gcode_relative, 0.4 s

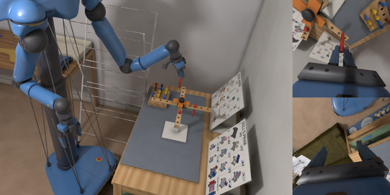R 225 -236 973, 14 -2 -99, 14 99 0, 94. L 576 396 1163, 27 28 -92, -73 68 -1, 18. Base. Camera 927 -877 2004, -32 71 -63, 88 46 7

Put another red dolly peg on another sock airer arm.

T2 G91 G1 X36.7 Y-27.1 Z-5.3 A-0.5 B1.5 C-2.1 S0.0
